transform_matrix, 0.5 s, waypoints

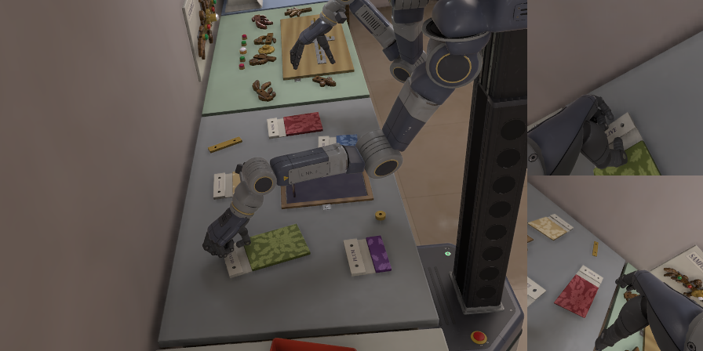R 345 -352 193, 0 0 -100, 100 0 0, 96, tips 15 -12 123, 21 106 124, 4 106 125, -13 107 122, -28 104 102. L 608 269 13, -5 -1 -100, -96 -26 5, 21, tips 16 -21 107, 17 -72 108, 6 -43 74, -10 -40 66, -22 -39 60. Base. Camera 390 1211 944, 9 -80 -60, -99 -1 -14
right matrix: 0.000 1.000 -0.002 0.345 1.000 0.000 0.002 -0.352 0.002 -0.002 -1.000 0.193; gripper: 0.096; thumb: 0.015 -0.012 0.123; index: 0.021 0.106 0.124; middle: 0.004 0.106 0.125; ring: -0.013 0.107 0.122; little: -0.028 0.104 0.102
left matrix: 0.264 -0.963 -0.054 0.608 -0.965 -0.264 -0.009 0.269 -0.006 0.054 -0.999 0.013; gripper: 0.021; thumb: 0.016 -0.021 0.107; index: 0.017 -0.072 0.108; middle: 0.006 -0.043 0.074; ring: -0.010 -0.040 0.066; little: -0.022 -0.039 0.060
base: 0.000 0.000 0.000

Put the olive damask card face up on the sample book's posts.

right matrix: 0.000 1.000 -0.003 0.345 1.000 0.000 0.003 -0.352 0.003 -0.003 -1.000 0.193
left matrix: 0.264 -0.963 -0.052 0.610 -0.964 -0.264 -0.009 0.269 -0.006 0.053 -0.999 -0.001; gripper: 0.014; thumb: 0.017 -0.026 0.107; index: 0.018 -0.068 0.108; little: -0.021 -0.039 0.060
